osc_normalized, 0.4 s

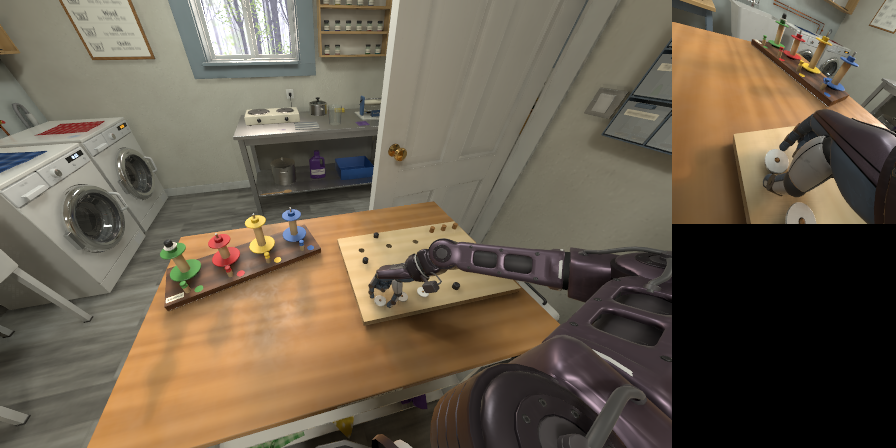R 334 -317 36, -12 32 -94, 90 43 3, 21, tips 13 15 105, 13 62 106, 6 36 62, -8 34 55, -18 33 50. Base. Head -32 39. Camera 122 -49 549, 65 -41 -63, -53 -85 0

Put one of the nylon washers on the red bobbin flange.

[0.001, 0.007, -0.003, 0.000, 0.000, 0.000, 0.96, 0.001, 0.032, 0.000, 0.000, -0.049, 0.001, 0.000, 0.000, 0.000, 0.000, 0.000, 0.000, 0.000, 0.000, 0.000, 0.000, 0.000, 0.000, 0.000, 0.000]
